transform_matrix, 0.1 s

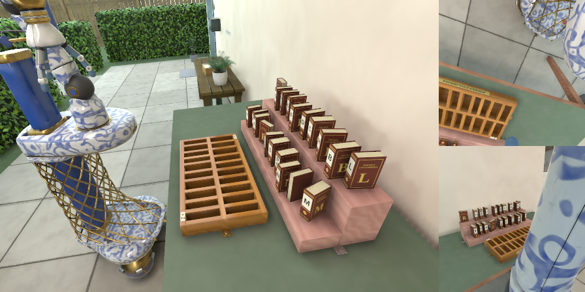R 200 -262 1253, 0 0 -100, 0 100 0, 142, tips 0 -82 147, 71 41 147, -71 41 147. Base. Camera 710 -948 1430, -6 84 -55, 100 3 -7
matrix: -1.000 0.000 0.000 0.200 0.000 1.000 0.000 -0.262 0.000 0.000 -1.000 1.253; gripper: 0.142; thumb: 0.000 -0.082 0.147; index: 0.071 0.041 0.147; middle: -0.071 0.041 0.147
base: 0.000 0.000 0.000

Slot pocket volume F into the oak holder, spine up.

matrix: -1.000 0.000 0.000 0.200 0.000 1.000 0.000 -0.262 0.000 0.000 -1.000 1.254
base: 0.001 -0.001 0.001
